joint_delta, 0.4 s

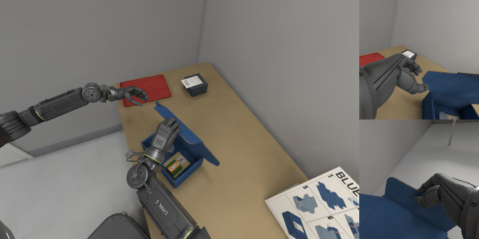R joints 67 28 -93 109 -41 -72 107, 587 13 1110, 88 26 -39, 40 1 92, 0, tips 14 34 104, 17 45 106, 3 43 104, -12 41 103, -23 41 92. L joints 35 50 -35 90 83 -29 46, 629 216 1040, 24 -86 -44, -97 -26 -1, 31, tips 13 -18 104, 17 -62 106, 4 -61 106, -11 -62 102, -23 -64 92. Torso joints 789. Base. Camera 354 -208 1571, 46 36 -81, 64 -77 2

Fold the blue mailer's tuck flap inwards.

R366456511330152489643501t502529485i499481491m501494497r502494497l500499500 L502498499498499498501499t500500500i500500500r500500500l500500500 T499 B500500500
